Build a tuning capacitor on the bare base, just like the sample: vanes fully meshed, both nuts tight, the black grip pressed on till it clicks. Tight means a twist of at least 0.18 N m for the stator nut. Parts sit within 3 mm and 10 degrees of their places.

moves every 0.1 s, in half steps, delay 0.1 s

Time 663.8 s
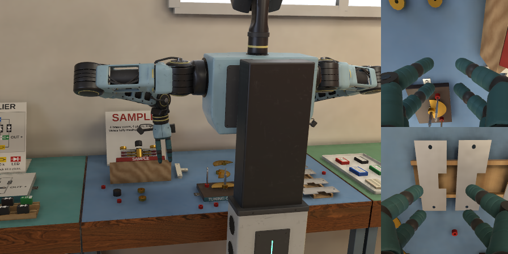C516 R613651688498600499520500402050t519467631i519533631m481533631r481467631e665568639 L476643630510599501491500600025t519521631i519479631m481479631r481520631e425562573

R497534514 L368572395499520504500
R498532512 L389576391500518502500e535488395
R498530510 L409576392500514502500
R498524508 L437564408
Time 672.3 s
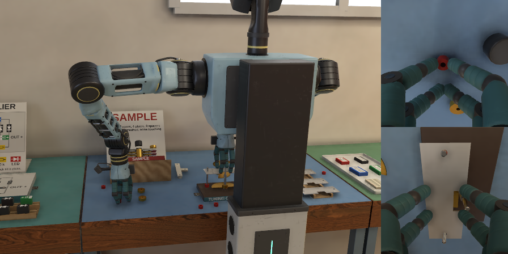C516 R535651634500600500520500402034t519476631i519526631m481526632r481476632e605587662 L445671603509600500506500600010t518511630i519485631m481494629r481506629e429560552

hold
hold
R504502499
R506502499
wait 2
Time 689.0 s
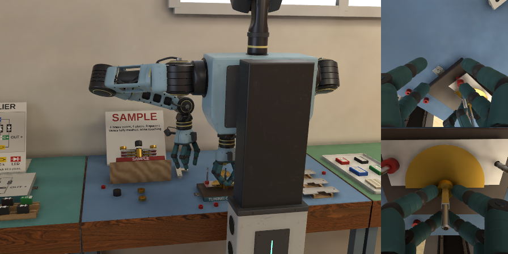C516 R537662623502600491598500520014t519485630i519516630m481505627r481495627e602588661 L500648633507600495555500583040t518528631i519471631m481472631r481528631e432567604

R502500498t500500501i500501500m500499500r500499500
Rt500498500i500502500m500502500r500498500
R502498500t500496500i500504500m500504500r500496500
R502496500t500489499i500510500m500514501r500487501
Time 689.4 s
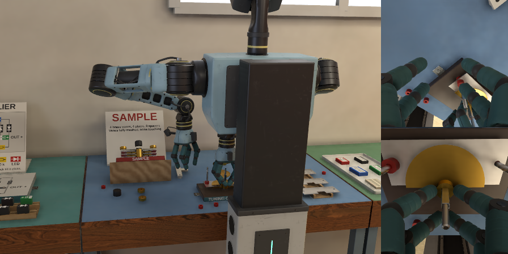C516 R537662623502600492598500520019t519483631i519519631m481507628r481493628e602588661 L500648633507600495555500583040t518528631i519471631m481472631r481528631e432567604

R502490500t500486500i500514500m500517502r500483502
R502474498t500491500i500509500m500516502r500484502
R502450500i500503500m500511502r500489502
R506420509500504500500
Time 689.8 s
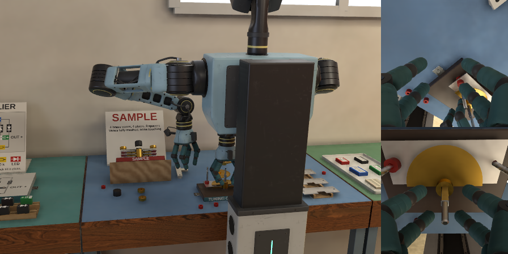C516 R537660623502600491598500520042t519471631i519530631m481523630r481477630e602588661 L500648633507600495555500583040t518528631i519471631m481472631r481528631e432567604

R515398527500510500500t500501500m500504501r500496501
R543398553500534500500
R572414577500562500500
R602440591500584500500
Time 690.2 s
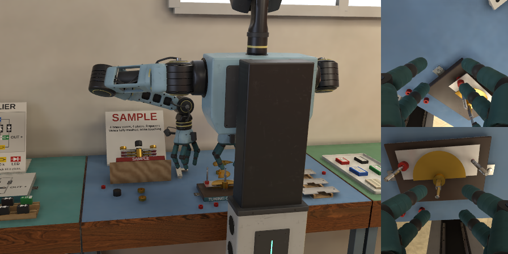C516 R540645628501600491599500510040t519472631i519529631m481527631r481473631e606581664 L499648633507600495555500583040t518528631i519471631m481472631r481528631e432567604

R625462592500596500500
R638480588500598500500
R645494582498600498500
R650506574498600498500
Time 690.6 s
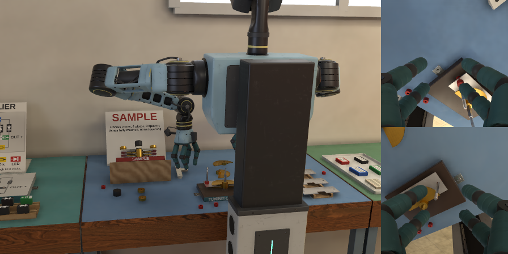C516 R559638643495600492592501460040t519472631i519528631m481528631r481472631e632576662 L500648633507600495555500583040t518528631i519471631m481472631r481528631e432567604

R656514569498598498500
R659522562500596498500
R661528552500592498500
R655534539500584498500
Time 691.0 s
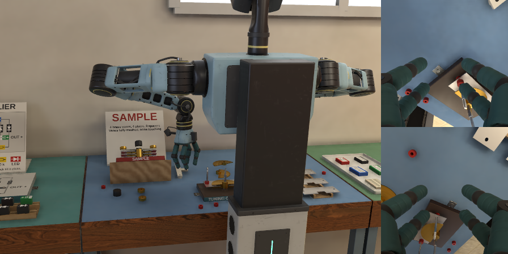C516 R583641654492600495558500418040t519472631i519528631m481528631r481472631e658572645 L500648633507600495555500583040t518528631i519471631m481472631r481528631e432567604

R642536524500572498500
R614534510501550496500
R584528498501530496500
R548518493
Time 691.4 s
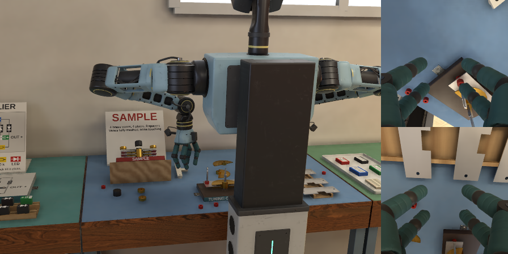C516 R605646659491600498523500403040t519472631i519528631m481528631r481472631e672566626 L500648633507600495555500583040t518528631i519471631m481472631r481528631e432567604

R524508494
hold
R503500496500500500500
hold
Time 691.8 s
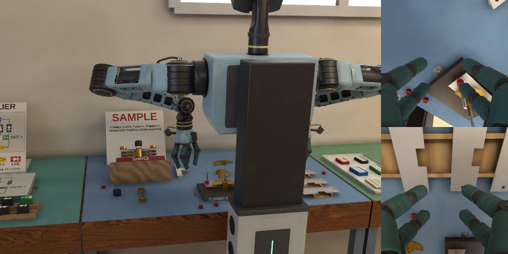C516 R609648658492600498520500402040t519472631i519528631m481528631r481472631e674564622 L500648633507600495555500583040t518528631i519471631m481472631r481528631e432567604

hold
R498498498
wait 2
R496498499
hold
